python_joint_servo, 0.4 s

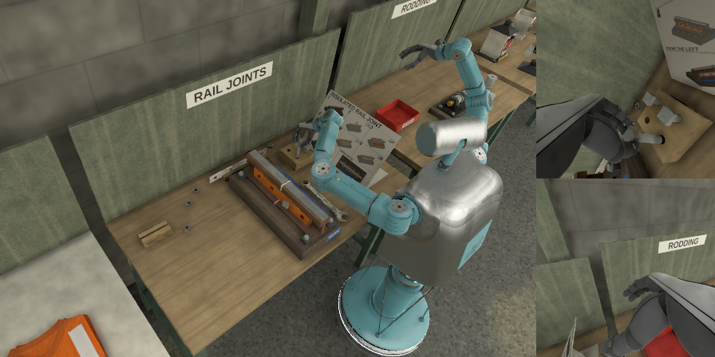R joints 127 62 -60 96 79 -93 87, 549 -333 481, 45 54 -71, 77 -64 0, 83, tips 15 -2 124, 24 96 125, 6 96 125. L joints 94 12 -72 71 36 -93 43, 676 113 143, 1 34 -94, -100 2 0, 21, tips 15 -30 124, 23 -66 125, 6 -66 125. Torso joints 212. Base. Camera -173 1143 1329, 48 -48 -74, -64 -76 8
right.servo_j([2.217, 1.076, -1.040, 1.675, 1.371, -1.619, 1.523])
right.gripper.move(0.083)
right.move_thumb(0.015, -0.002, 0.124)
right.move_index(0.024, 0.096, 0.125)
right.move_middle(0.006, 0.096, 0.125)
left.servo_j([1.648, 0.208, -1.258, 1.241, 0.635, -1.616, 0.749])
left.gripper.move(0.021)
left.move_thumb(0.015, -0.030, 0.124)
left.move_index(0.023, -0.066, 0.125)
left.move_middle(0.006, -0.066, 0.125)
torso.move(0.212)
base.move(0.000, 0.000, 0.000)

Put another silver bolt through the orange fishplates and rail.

right.servo_j([2.217, 1.076, -1.040, 1.677, 1.371, -1.620, 1.523])
left.servo_j([1.751, 0.207, -1.210, 1.190, 0.722, -1.649, 0.685])
left.gripper.move(0.006)
left.move_thumb(0.017, -0.050, 0.117)
left.move_index(0.022, -0.056, 0.122)
left.move_middle(0.006, -0.056, 0.121)
